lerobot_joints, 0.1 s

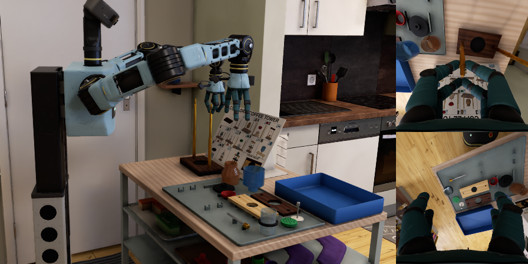R joints 122 40 -108 80 113 -98 -53, 525 -231 1214, 0 0 -100, 0 100 0, 112, tips 19 -66 131, 19 66 131, -19 66 131, -19 -66 131. L joints 117 42 -121 70 -68 85 134, 569 315 1118, 0 0 -100, -38 93 0, 5, tips 19 11 129, 19 -10 130, -19 -5 127, -19 5 127. Torso joints 782. Base. Camera 125 -1712 1509, 17 96 -23, 98 -17 3
{"right_j1.pos": 122.2, "right_j2.pos": 40.3, "right_j3.pos": -108.1, "right_j4.pos": 79.9, "right_j5.pos": 113.0, "right_j6.pos": -97.7, "right_j7.pos": -52.7, "right_grip.pos": 100, "right_thumb_x.pos": 18.6, "right_thumb_y.pos": -65.8, "right_thumb_z.pos": 131.2, "right_index_x.pos": 18.6, "right_index_y.pos": 65.7, "right_index_z.pos": 131.2, "right_middle_x.pos": -18.6, "right_middle_y.pos": 65.7, "right_middle_z.pos": 131.2, "right_ring_x.pos": -18.6, "right_ring_y.pos": -65.7, "right_ring_z.pos": 131.2, "left_j1.pos": 116.5, "left_j2.pos": 42.3, "left_j3.pos": -121.2, "left_j4.pos": 70.4, "left_j5.pos": -67.8, "left_j6.pos": 85.0, "left_j7.pos": 134.1, "left_grip.pos": 4, "left_thumb_x.pos": 18.8, "left_thumb_y.pos": 11.1, "left_thumb_z.pos": 129.4, "left_index_x.pos": 18.6, "left_index_y.pos": -9.8, "left_index_z.pos": 130.2, "left_middle_x.pos": -18.6, "left_middle_y.pos": -4.8, "left_middle_z.pos": 127.2, "left_ring_x.pos": -18.6, "left_ring_y.pos": 4.5, "left_ring_z.pos": 127.4, "t1.pos": 782.1, "forward.pos": 0.0, "left.pos": 0.0, "turn_left.pos": 0.0}

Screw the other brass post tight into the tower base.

{"right_j1.pos": 122.2, "right_j2.pos": 40.4, "right_j3.pos": -108.1, "right_j4.pos": 80.0, "right_j5.pos": 113.0, "right_j6.pos": -97.6, "right_j7.pos": -52.6, "right_grip.pos": 100, "right_thumb_x.pos": 18.6, "right_thumb_y.pos": -65.8, "right_thumb_z.pos": 131.2, "right_index_x.pos": 18.6, "right_index_y.pos": 65.7, "right_index_z.pos": 131.2, "right_middle_x.pos": -18.6, "right_middle_y.pos": 65.7, "right_middle_z.pos": 131.2, "right_ring_x.pos": -18.6, "right_ring_y.pos": -65.7, "right_ring_z.pos": 131.2, "left_j1.pos": 114.9, "left_j2.pos": 41.9, "left_j3.pos": -118.0, "left_j4.pos": 70.8, "left_j5.pos": -69.4, "left_j6.pos": 85.9, "left_j7.pos": 100.0, "left_grip.pos": 0, "left_thumb_x.pos": 18.7, "left_thumb_y.pos": -17.3, "left_thumb_z.pos": 111.4, "left_index_x.pos": 18.6, "left_index_y.pos": 31.1, "left_index_z.pos": 95.7, "left_middle_x.pos": -18.6, "left_middle_y.pos": 28.5, "left_middle_z.pos": 99.7, "left_ring_x.pos": -18.6, "left_ring_y.pos": -28.9, "left_ring_z.pos": 98.9, "t1.pos": 782.8, "forward.pos": 0.0, "left.pos": 0.0, "turn_left.pos": 0.0}
